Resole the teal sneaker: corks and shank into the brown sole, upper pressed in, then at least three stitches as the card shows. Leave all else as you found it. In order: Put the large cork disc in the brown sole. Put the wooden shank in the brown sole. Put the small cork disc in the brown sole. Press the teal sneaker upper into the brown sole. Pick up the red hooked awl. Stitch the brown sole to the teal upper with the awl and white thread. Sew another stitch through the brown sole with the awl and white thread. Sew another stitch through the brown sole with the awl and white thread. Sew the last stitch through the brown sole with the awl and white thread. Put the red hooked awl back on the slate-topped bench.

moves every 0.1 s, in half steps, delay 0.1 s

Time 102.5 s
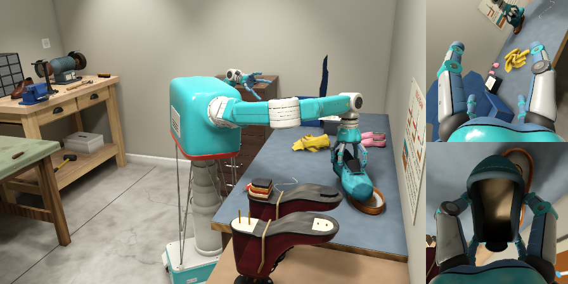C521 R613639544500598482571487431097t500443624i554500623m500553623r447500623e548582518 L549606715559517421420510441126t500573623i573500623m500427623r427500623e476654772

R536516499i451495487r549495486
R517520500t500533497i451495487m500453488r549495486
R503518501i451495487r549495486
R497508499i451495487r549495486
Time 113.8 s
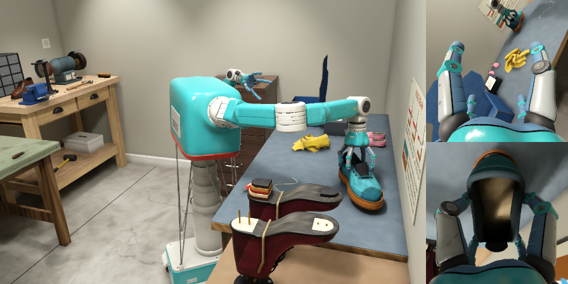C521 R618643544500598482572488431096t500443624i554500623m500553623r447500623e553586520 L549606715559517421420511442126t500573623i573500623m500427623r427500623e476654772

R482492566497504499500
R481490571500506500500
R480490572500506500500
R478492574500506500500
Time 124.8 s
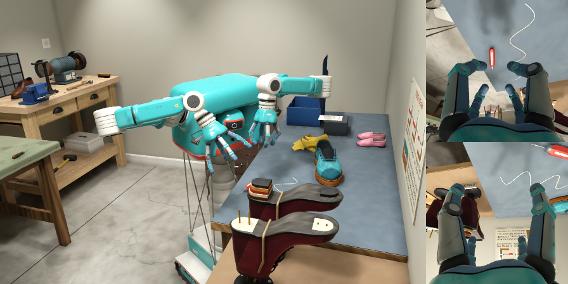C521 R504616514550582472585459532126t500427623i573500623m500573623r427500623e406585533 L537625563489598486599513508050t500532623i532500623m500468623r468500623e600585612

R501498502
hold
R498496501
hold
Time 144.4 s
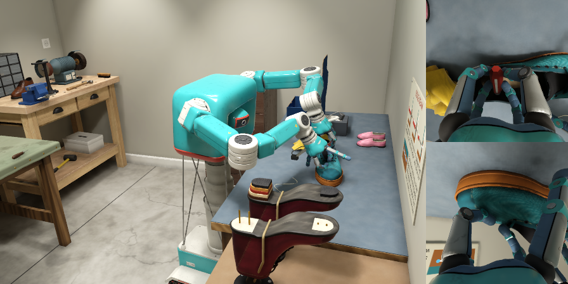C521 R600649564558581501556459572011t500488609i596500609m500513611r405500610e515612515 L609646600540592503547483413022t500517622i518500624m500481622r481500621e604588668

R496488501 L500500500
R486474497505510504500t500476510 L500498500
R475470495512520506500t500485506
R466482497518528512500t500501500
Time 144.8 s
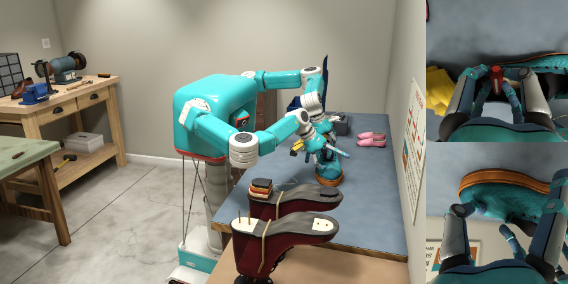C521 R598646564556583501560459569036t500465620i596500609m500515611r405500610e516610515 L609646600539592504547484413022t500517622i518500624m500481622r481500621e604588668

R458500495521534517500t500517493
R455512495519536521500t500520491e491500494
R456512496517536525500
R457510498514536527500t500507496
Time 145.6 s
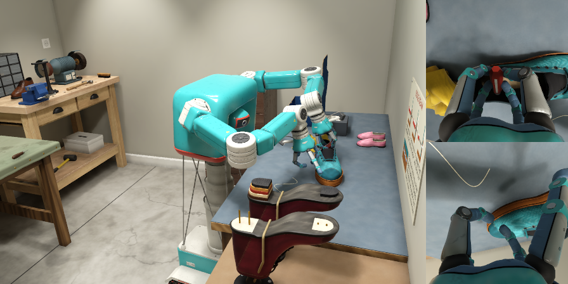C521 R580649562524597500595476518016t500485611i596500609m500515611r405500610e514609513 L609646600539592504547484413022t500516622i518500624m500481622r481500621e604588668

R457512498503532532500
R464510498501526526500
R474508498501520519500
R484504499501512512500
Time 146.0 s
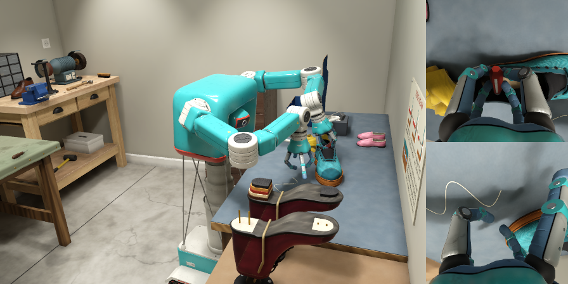C521 R571652562504600500600496496016t500485611i596500609m500515611r405500610e515610514 L609646600539592504547484413022t500516622i518500624m500481622r481500621e604588668

hold
hold
hold
R499518503499496498500
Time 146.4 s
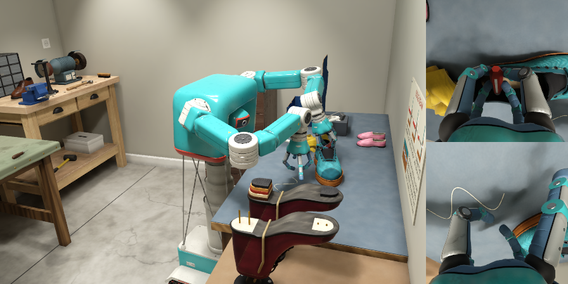C521 R570653561500600500600500493016t500485611i596500609m500515611r405500610e516610515 L609646600539592504547484413022t500516622i518500624m500481622r481500621e604588668

R499540506499494498500
R496550505
R497544502
R498532501
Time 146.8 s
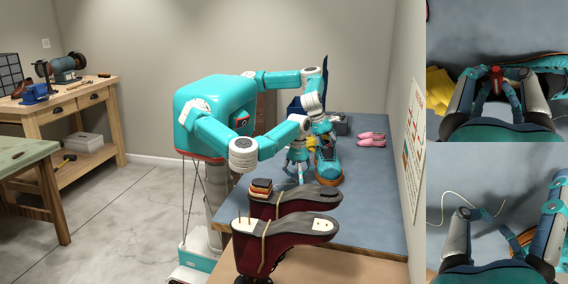C521 R570661562500600499600500496016t500485611i596500609m500515611r405500610e515614515 L609646600539592504547484413022t500516622i518500624m500481622r481500621e604588668

R498520501
R501508502
hold
R498498501
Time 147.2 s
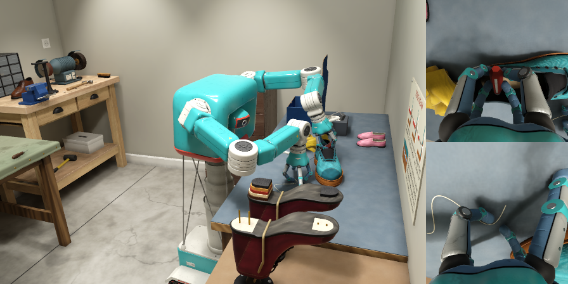C521 R570665562500600499600500496016t500485611i596500609m500515611r405500610e515617516 L609646600539592504547484413022t500516622i518500624m500481622r481500621e604588668

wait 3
R498500501
R498502501
R498502501
hold
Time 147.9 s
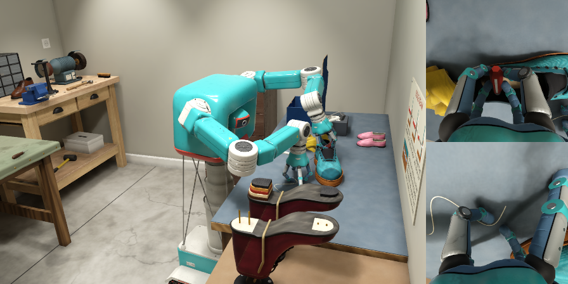C521 R570666562500600499600499496016t500485611i596500609m500515611r405500610e515617516 L609646600539592504547484413022t500516622i518500624m500481622r481500621e604588668

Rm500501500
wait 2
R499502498503498501500t500504500m500495500
R500504500
Rt500504500
Rt500504501m500496501
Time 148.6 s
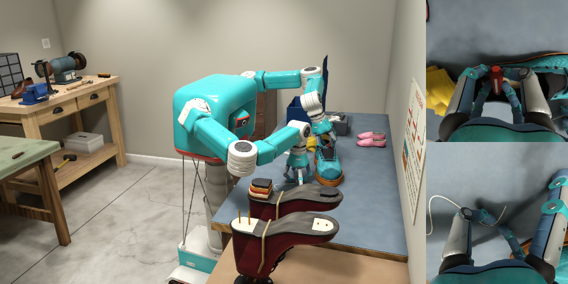C521 R570666562500600501600500496008t500489610i596500609m500511610r405500610e514617515 L609646600539592504547484413022t500516622i518500624m500481622r481500621e604588668

R497504499m500496501
Rt500503501
Rt500504501m500496501
Rm500496501
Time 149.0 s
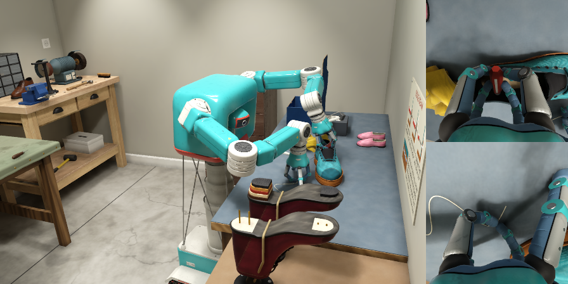C521 R570666562500600501600500496000t500493610i596500609m500506610r405500610e514617515 L609646600539592504547483413022t500516622i518500624m500481622r481500621e604588668

Rt500499501m500500501
Rt500502499i498500502m500496498r501500500
Ri495500504m500495497r503500502
Rm500496498r504500504
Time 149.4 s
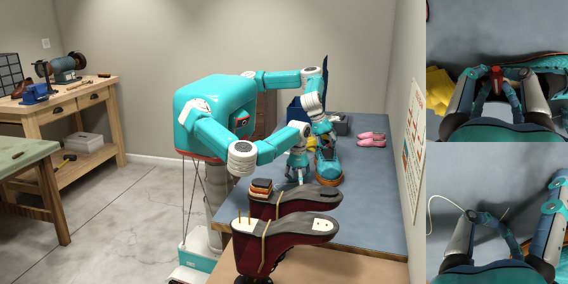C521 R570666562500600501600500496000t500495610i595500609m500505610r406500610e514617515 L609646600539592504547484413022t500516622i518500624m500481622r481500621e604588668

Ri495500504r504500504
Ri495500504r505500504
R498498501
R497492499i495500504
R498484501i495500504
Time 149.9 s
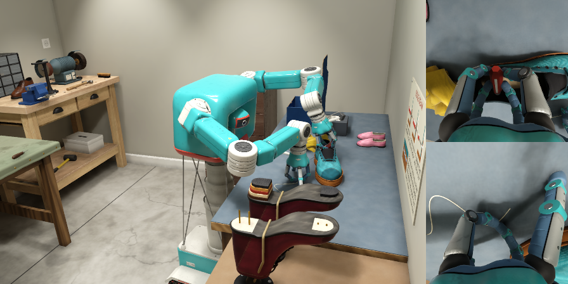C521 R570666562500600500600500496000t500495610i592500612m500505610r408500612e514617515 L609646600539592504547484413022t500516622i518500624m500481622r481500621e604588668

R498476501t500503498i495500504m500496497
R498464501
R498458501i499500501
R498458501
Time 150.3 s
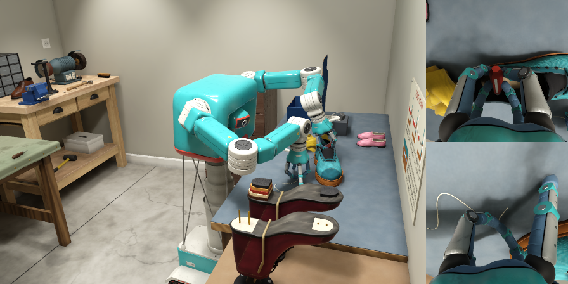C521 R570662562500600501600500496000t500495610i587500616m500505610r413500616e515615515 L609646600539592504547484413022t500516622i518500624m500481622r481500621e604588668

R499462498i501500499
R499474498
hold
hold
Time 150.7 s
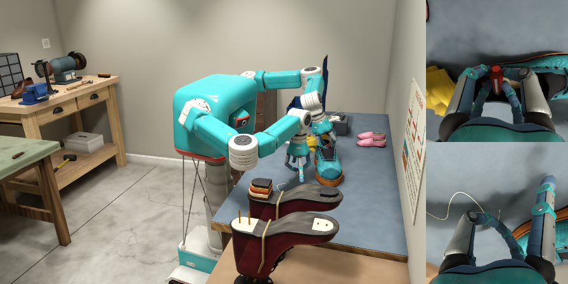C521 R570654562500600501600500496000t500495610i586500617m500505610r413500616e515611515 L609646600539592504547484413022t500516622i518500624m500481622r481500621e604588668

hold
hold
R504492512497512492500
R508484526493522483500
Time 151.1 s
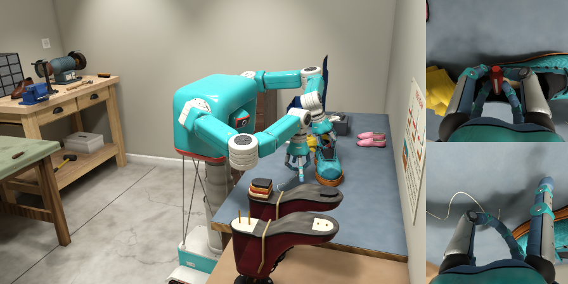C521 R570654562500600501600500496000t500495610i584500618m500505610r413500616e515611515 L609646600539592504547484413022t500516622i518500624m500481622r481500621e604588668

R510480532493528473500
R511482534493530466500
R513490533491530462500
R512496535490530461500
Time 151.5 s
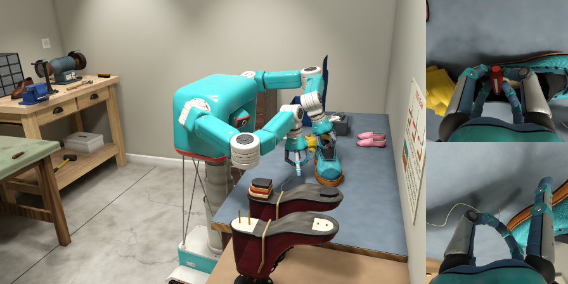C521 R572651568518598494596481478000t500495610i584500618m500505610r413500616e517611516 L609646600539592504547484413022t500516622i518500624m500481622r481500621e604588668

R513500540489524459500
R514500549486518459500
R518502558482512456500
R520504564479508456500e558500560
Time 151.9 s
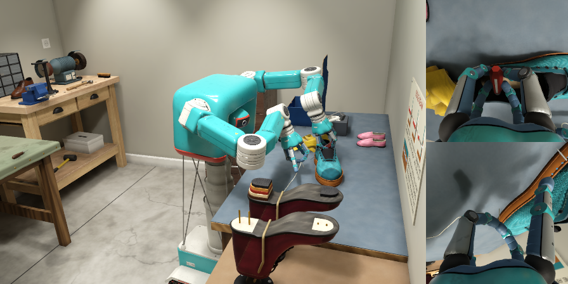C521 R576651576543588480580452465000t500495610i584500618m500505610r413500616e523614522 L609646600539592504547484413022t500516622i518500624m500481622r481500621e604588668

R520504564482506459500e562486569
R521502566484506463500e559492576
R522504567491504477500e553486577
R526502569e548468574
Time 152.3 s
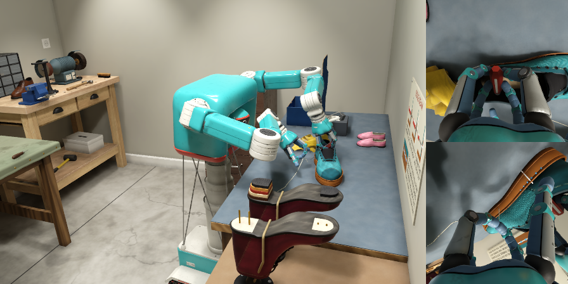C521 R582652589566567466560426470000t500495610i584500618m500505610r413500616e536614536 L609646600539592504547484413022t500516622i518500624m500481622r481500621e604588668

R526502569e544456574
R524504563e535460568
R516510545e520482547
R507516524e509500528
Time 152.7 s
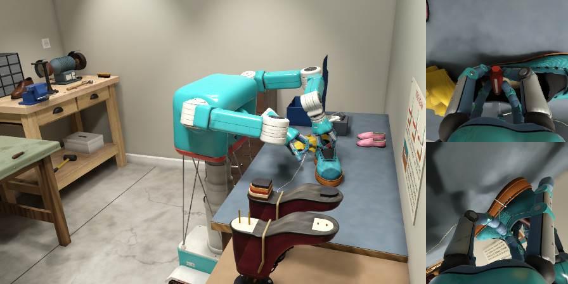C521 R588653604568564464557423470000t500495610i584500618m500505610r413500616e546606552 L609646600539592504547484413022t500516622i518500624m500481622r481500621e604588668

Re502506511
hold
hold
R498498501
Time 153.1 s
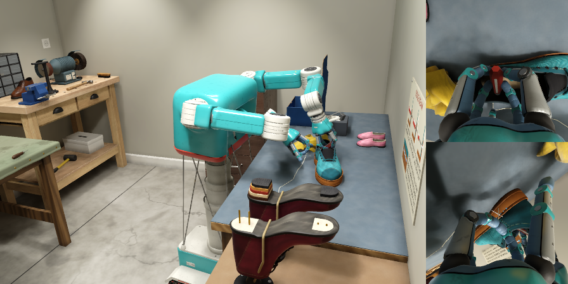C521 R589656607568564464557423470000t500495610i585500618m500505610r413500616e547606556 L609646600539592504547484413022t500516622i518500624m500481622r481500621e604588668

R500500500
R498504494
R498508489
R498510489
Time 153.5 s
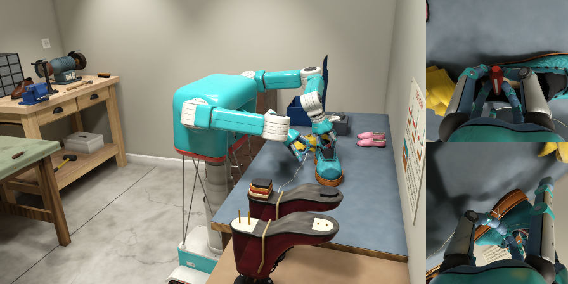C521 R589656607568564465557424470000t500495610i585500618m500505610r413500616e547607555 L609646600539592504547484413022t500516622i518500624m500481622r481500621e604588668

R499508491
R502504492
R503500493
R504498495
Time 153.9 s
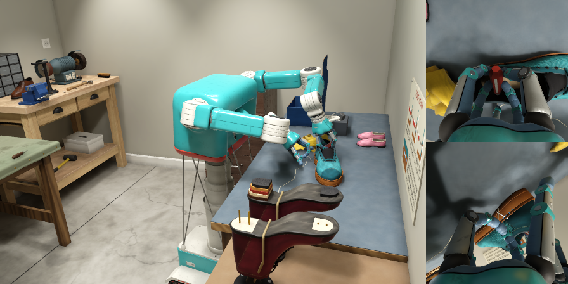C521 R589659604568564465557424470000t500495610i585500618m500505610r413500616e546608553 L609646600539592504547484413022t500516622i518500624m500481622r481500621e604588668

R504500495
R504500495
R502498496
R501498497
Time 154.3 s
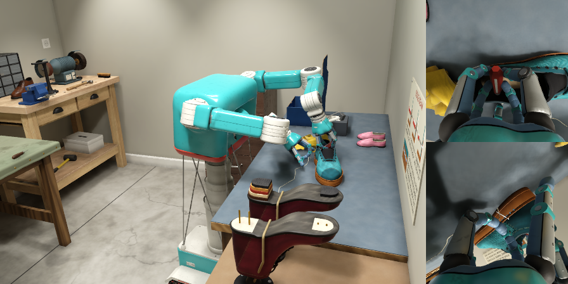C521 R590659603568564465557424470000t500495610i585500618m500505610r413500616e545608552 L609646600539592504547484413022t500516622i518500624m500481622r481500621e604588668

hold
hold
hold
hold
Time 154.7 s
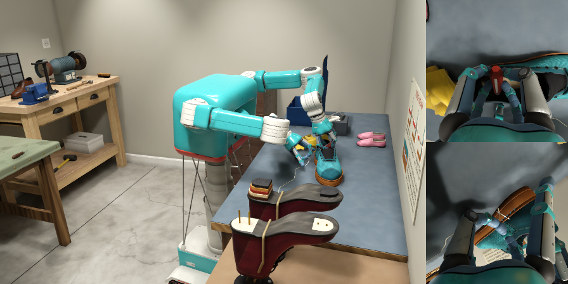C521 R590659602568564465557424470000t500495610i585500617m500505610r413500616e545608552 L609646600539592504547484413022t500516622i518500624m500481622r481500621e604588668

hold
hold
hold
R494498502
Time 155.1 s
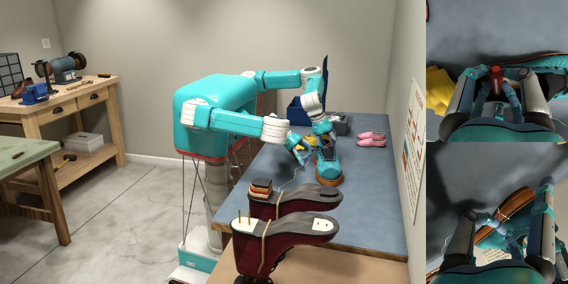C521 R590659602568564465557424470000t500495610i585500617m500505610r413500616e545608552 L609646600539592504547484413022t500516622i518500624m500481622r481500621e604588668

R489498502
R491498501
hold
hold
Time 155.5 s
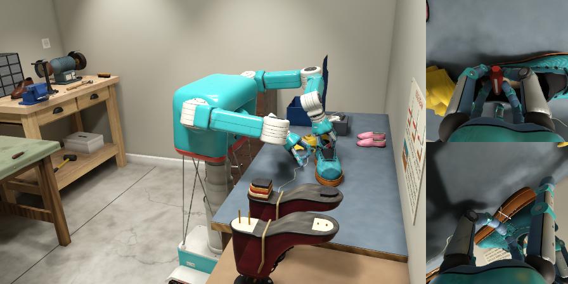C521 R589659603568564465557424470000t500495610i585500617m500505610r413500616e545608552 L609646600539592504547484413022t500516622i518500624m500481622r481500621e604588668

hold
hold
hold
hold
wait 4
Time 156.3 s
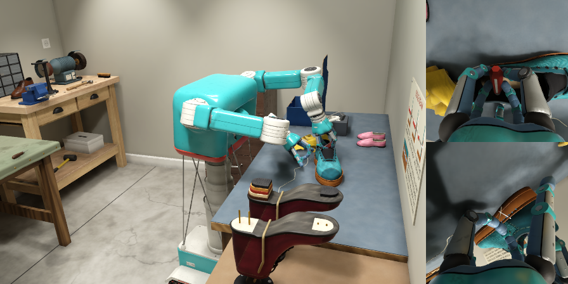C521 R589659603568564465557424470000t500495610i586500617m500505610r413500616e545608552 L609646600539592504547484413022t500516622i518500624m500481622r481500621e604588668

hold
hold
hold
hold
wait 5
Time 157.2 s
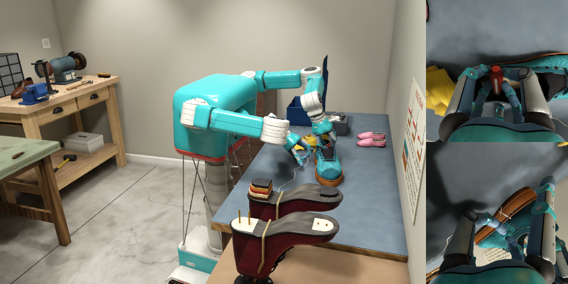C521 R589659603568564465557424470000t500495610i586500617m500505610r413500616e545608552 L609646600539592504547484413022t500516622i518500624m500481622r481500621e604588668

hold
hold
hold
hold
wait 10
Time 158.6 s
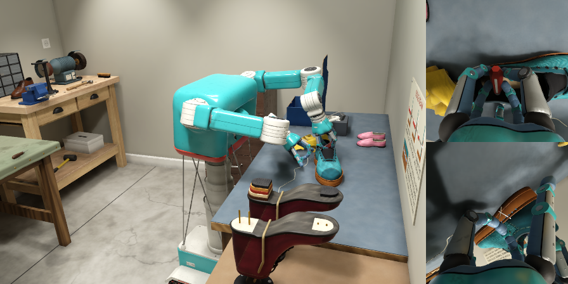C521 R589659603568564465557424470000t500495610i586500617m500505610r413500616e545608552 L609646600539592504547484413022t500516622i518500624m500481622r481500621e604588668

hold
hold
hold
hold
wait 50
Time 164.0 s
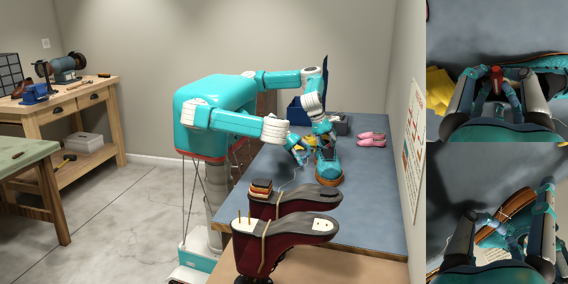C521 R589659603568564465557424470000t500495610i586500617m500505610r413500616e545608552 L609646600539592504547484413022t500516622i518500624m500481622r481500621e604588668

hold
Rt500502499i503500498m500497498
Rt500498500i506500496m500501499r497500497
Rt500494500m500506500r494500495
Rt500492501m500508501
Ri503500497
Ri503500497
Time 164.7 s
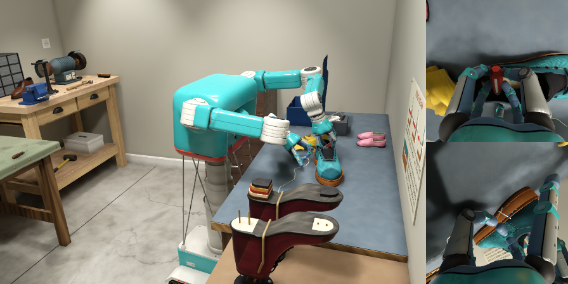C521 R589659603568564465557424470005t500490611i590500614m500509610r411500615e545608552 L609646600539592504547484413022t500516622i518500624m500481622r481500621e604588668

Rt500499500i504500497
Rr496500497
Ri503500497
Ri503500497
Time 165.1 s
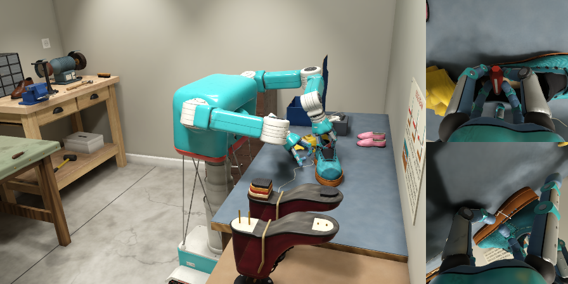C521 R589659603568564465557424470012t500487611i591500613m500513611r410500614e545608552 L609646600539592504547484413022t500516622i518500624m500481622r481500621e604588668

R493494497i504500496r497500497
R483488490r497500497
R476482480498496501500r497500497
R471478469495490503500e487474463
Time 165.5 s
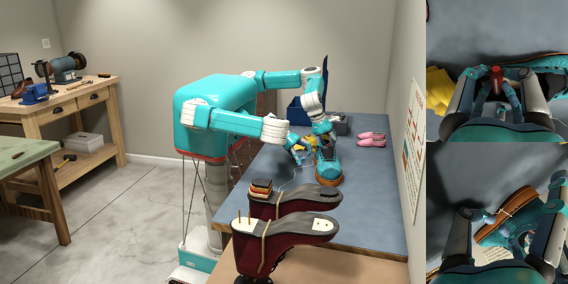C521 R588658602568564465557423470012t500487611i595500609m500513611r407500612e545608551 L609646600539592504547484413022t500516622i518500624m500481622r481500621e604588668

R467474452490480507500e477458445
R461468432485470510500
R469464417481460515500
R494464417480454516500
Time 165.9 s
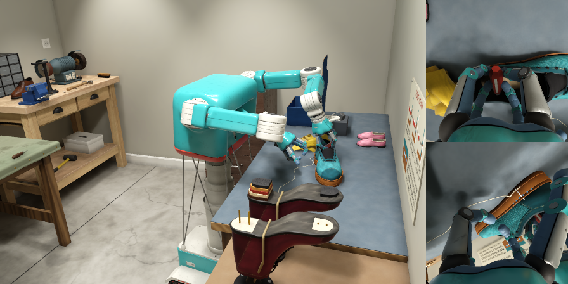C521 R581653592569565470564425484012t500487611i596500608m500513611r407500612e539600538 L609646600539592504547484413022t500516622i518500624m500481622r481500621e604588668

R519466421478452518500
R532466422478452518500e416426434
R538470428478450518500
R541482443478450518500
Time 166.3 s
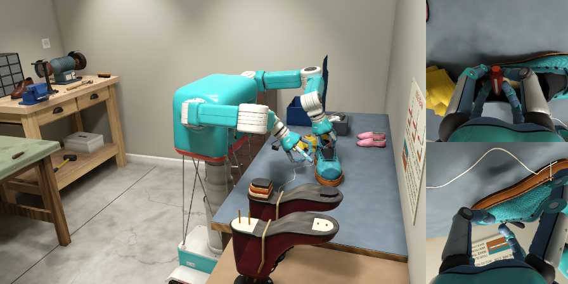C521 R583646574569571484572434520012t500487611i596500608m500513611r407500612e522584519 L609646600539592504547484413022t500516622i518500624m500481622r481500621e604588668

R546498461478450518500
R553512478478450518500
R549520490480454516500
R539522497482460512500
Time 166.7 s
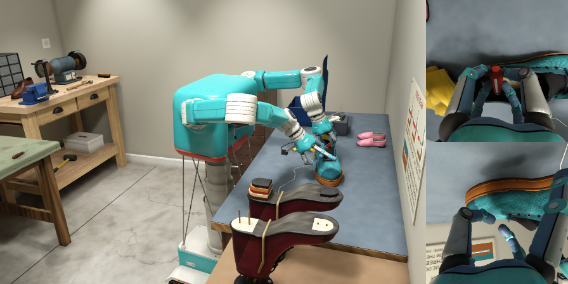C521 R593646565563578496566449555012t500487611i596500608m500513611r407500612e515576517 L609646600539592504547484413022t500516622i518500624m500481622r481500621e604588668

R528520498488472508500e524494520
R513516498495486503500e515502511
R506520501t500498502
R502526503t500496504
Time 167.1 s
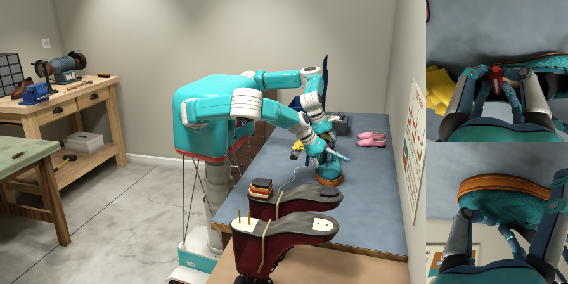C521 R599649564557582502556459572009t500490608i596500608m500513611r407500612e519575520 L609646600539592504547483413022t500516622i518500624m500481622r481500621e604588668

R501528504t500495506
R501528504t500495505m500499500
Rt500497504i498500502m500495498r498500498
Ri496500503r501500501
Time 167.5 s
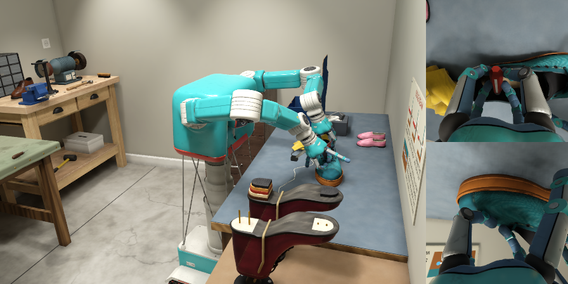C521 R600650564558581502555459572008t500491605i596500608m500513610r407500612e520576520 L609646600539592503547483413022t500516622i518500624m500481622r481500621e604588668

Ri495500504r502500502
Ri495500504r503500502
Ri495500503 L500500500
Ri495500503r502500501
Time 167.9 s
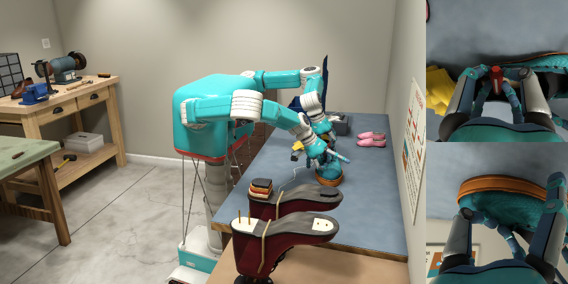C521 R600650564558582501556459572005t500492605i591500612m500510608r411500614e520576520 L609646600539592504547483413022t500516622i518500624m500481622r481500621e604588668

Ri496500503r504500503
Rr505500503
hold
Ri496500502r502500501
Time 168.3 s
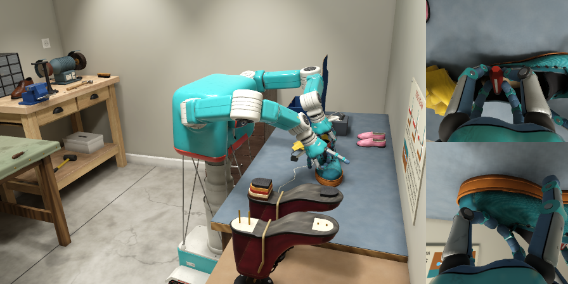C521 R600650563558582501556459572004t500492605i587500615m500509608r415500617e520576520 L609646600539592504547483413022t500516622i518500624m500481622r481500621e604588668

Ri496500503r503500501
hold
Rt500497505i497500502r502500501
hold
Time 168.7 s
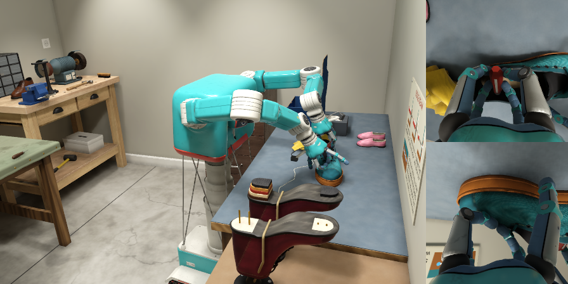C521 R600650563558582501556459572003t500492605i583500618m500509608r419500619e520576520 L609646600539592504547483413022t500516622i518500624m500481622r481500621e604588668

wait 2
R502528506 L506494498
R502530506 L512488496
L518482495
L523478494499498498500
